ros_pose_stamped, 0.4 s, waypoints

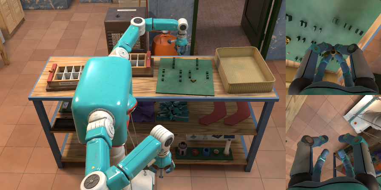R 300 -401 212, 0 0 -100, 0 100 0, 34, tips 0 -24 123, 24 0 123, 0 24 123, -24 0 123. L 424 618 136, -2 0 -100, -90 43 2, 11, tips 0 12 123, 12 0 123, 0 -13 123, -12 0 123. Base. Camera 302 -1106 1240, -7 75 -65, 100 6 -4
right_pose: {position: {x: 0.3002, y: -0.4014, z: 0.2122}, orientation: {x: -0.001, y: -1.000, z: 0.000, w: 0.001}}
right_gripper: {position: 0.0344}
right_thumb: {thumb_x: 0.0000, thumb_y: -0.0237, thumb_z: 0.1231}
right_index: {index_x: 0.0237, index_y: 0.0000, index_z: 0.1233}
right_middle: {middle_x: 0.0000, middle_y: 0.0241, middle_z: 0.1234}
right_ring: {ring_x: -0.0240, ring_y: 0.0000, ring_z: 0.1230}
left_pose: {position: {x: 0.4243, y: 0.6182, z: 0.1356}, orientation: {x: 0.535, y: -0.845, z: -0.006, w: 0.006}}
left_gripper: {position: 0.0112}
left_thumb: {thumb_x: 0.0000, thumb_y: 0.0119, thumb_z: 0.1226}
left_index: {index_x: 0.0122, index_y: 0.0000, index_z: 0.1226}
left_middle: {middle_x: 0.0000, middle_y: -0.0127, middle_z: 0.1227}
left_ring: {ring_x: -0.0124, ring_y: 0.0000, ring_z: 0.1225}
base: {forward: 0.0000, left: 0.0000, turn_left: 0.000}

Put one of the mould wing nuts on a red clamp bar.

right_pose: {position: {x: 0.2985, y: -0.4017, z: 0.2124}, orientation: {x: -0.001, y: -1.000, z: 0.000, w: 0.000}}
right_gripper: {position: 0.0345}
right_thumb: {thumb_x: 0.0000, thumb_y: -0.0236, thumb_z: 0.1231}
right_index: {index_x: 0.0236, index_y: 0.0000, index_z: 0.1233}
right_middle: {middle_x: 0.0000, middle_y: 0.0245, middle_z: 0.1231}
right_ring: {ring_x: -0.0249, ring_y: 0.0000, ring_z: 0.1231}
left_pose: {position: {x: 0.4226, y: 0.6184, z: 0.1364}, orientation: {x: 0.534, y: -0.845, z: -0.005, w: 0.005}}
left_gripper: {position: 0.0000}
left_thumb: {thumb_x: 0.0000, thumb_y: 0.0011, thumb_z: 0.1167}
left_index: {index_x: -0.0034, index_y: 0.0000, index_z: 0.1136}
left_middle: {middle_x: 0.0000, middle_y: 0.0039, middle_z: 0.1136}
left_ring: {ring_x: 0.0034, ring_y: 0.0000, ring_z: 0.1135}
base: {forward: -0.0976, left: -0.0002, turn_left: 0.002}
